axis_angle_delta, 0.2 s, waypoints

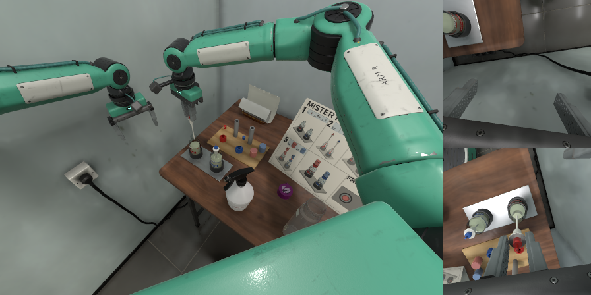R 659 -80 236, 0 0 -100, 89 45 0, 24. L 679 104 205, -2 -3 -100, -29 96 -2, 110. Base. Head -18 49. Camera 131 -24 669, 61 -20 -76, -31 -95 0

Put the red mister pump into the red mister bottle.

right position: 0.0 0.0 -4.0; rotation: 0.94 -0.33 -0.07 0.4; gripper: 2.0
left position: 0.0 0.0 0.0
base: 0.0 0.0 0.0
head: 0.2 -0.1
